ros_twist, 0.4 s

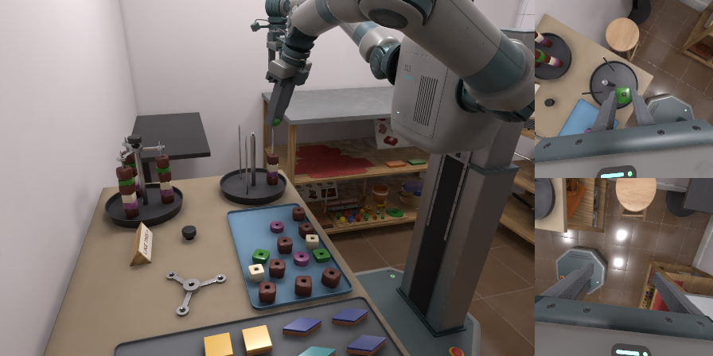R 408 -444 237, 0 0 -100, 0 -100 0, 128. L 522 -66 216, 20 -26 -95, -78 -62 0, 30. Base. Camera 775 837 496, -23 -87 -44, -97 25 1

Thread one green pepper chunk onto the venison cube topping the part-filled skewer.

right_twist: {linear: {x: 0.000, y: 0.000, z: 0.000}, angular: {x: 0.00, y: 0.00, z: 0.00}}
right_gripper: {position: 0.128}
left_twist: {linear: {x: 0.000, y: -0.001, z: -0.058}, angular: {x: 0.00, y: 0.00, z: 0.00}}
left_gripper: {position: 0.028}
cmd_vel: {linear: {x: 0.000, y: 0.000}, angular: {z: 0.000}}
